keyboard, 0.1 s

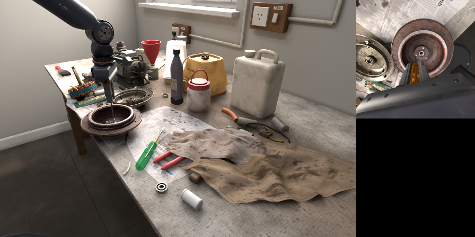R -241 338 749, 0 100 1, 1 1 -100, 19. Base. Camera 461, 0 49 87, 100 0 0

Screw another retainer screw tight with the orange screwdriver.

> e13 x19
